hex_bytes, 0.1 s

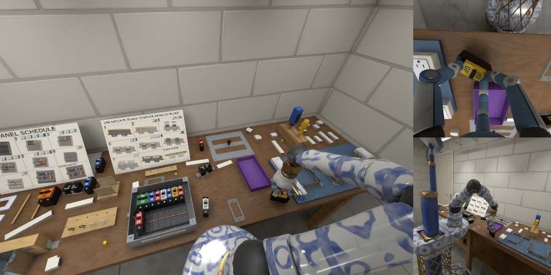R 326 679 374, 0 100 0, -97 0 23, 28, tips 0 -46 148, 6 8 146, -7 8 146. Base. Camera 1624, 0 67 74, 100 0 0

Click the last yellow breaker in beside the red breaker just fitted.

8128397418037FF80CE81800800800800800800800800800800800800
